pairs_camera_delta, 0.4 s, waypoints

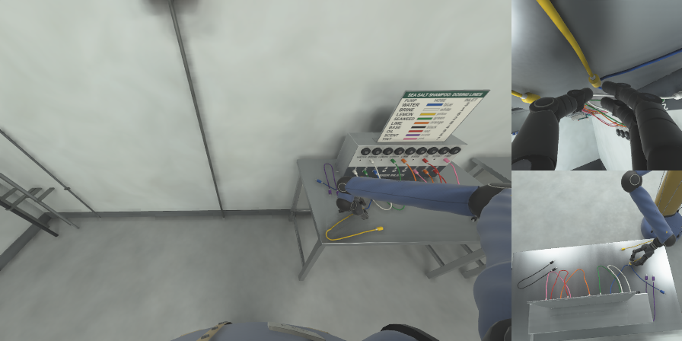R 632 220 1009, 73 22 64, -18 -85 50, 13, tips 0 -18 174, 15 18 176, -15 18 176. Base. Camera 1746, -1 -73 -68

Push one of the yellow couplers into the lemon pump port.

position x=-1 y=+14 z=+13 rotation rx=+0.2 ry=-0.3 rz=+0.2 grip=+10 thumb thumb_x=+0 thumb_y=-6 thumb_z=+3 index index_x=+0 index_y=+4 index_z=+1 middle middle_x=+0 middle_y=+4 middle_z=+1 | base forward=+0 left=+0 turn_left=+0.0
